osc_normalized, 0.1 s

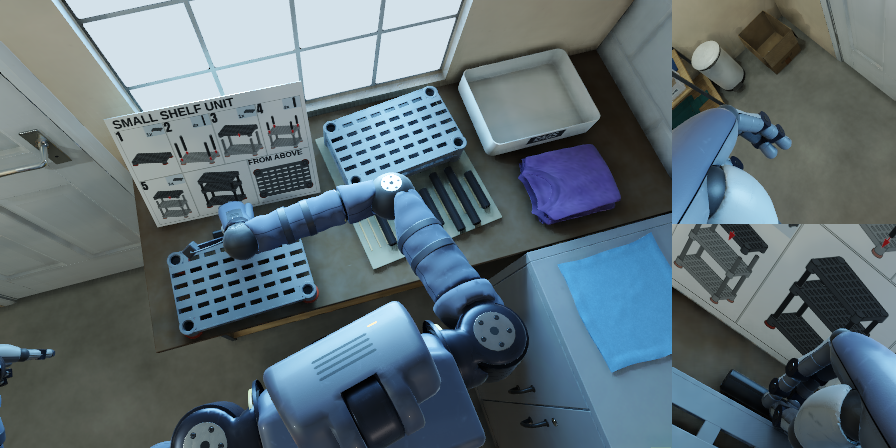R 503 151 935, 0 10 -99, 100 -2 0, 0, tips 16 47 121, 25 51 125, 5 50 125, -10 42 58, -21 41 53. L 311 539 1136, 7 -24 -97, -25 -95 21, 73, tips 15 -3 124, 24 -90 126, 6 -91 125, -10 -40 67, -21 -39 59. Base. Camera 86 25 1976, 32 -11 -94, -32 -95 0

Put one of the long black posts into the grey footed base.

[0.019, -0.001, -0.002, 0.000, 0.000, 0.000, 1.00, -0.013, -0.045, 0.022, 0.006, 0.025, 0.014, 0.000, 0.019, 0.016, 0.000, 0.000, 0.000, 0.000, 0.000, 0.000, 0.000, 0.000, 0.000, 0.000, 0.000, 0.000, -0.51, 0.000, 0.000, 0.000, 0.000, 0.000, 0.000, 0.000, 0.000, 0.000, 0.000, 0.000, 0.000, 0.000, 0.000, 0.000, 0.000, 0.000, 0.000]
